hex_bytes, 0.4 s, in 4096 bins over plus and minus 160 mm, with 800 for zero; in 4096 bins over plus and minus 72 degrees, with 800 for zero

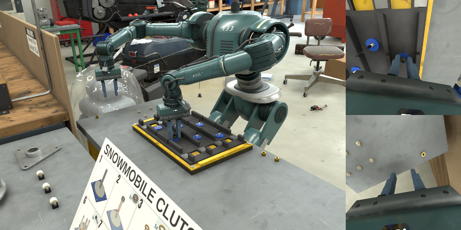R -309 483 1381, 0 100 0, -95 0 -32, 39. L -19 534 1040, 0 100 0, -95 0 -31, 19. Base. Camera 585, -2 40 92, 100 5 0

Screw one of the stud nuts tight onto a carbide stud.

800800800800800800A498007FF8017FD7FF2A9D3B800800800
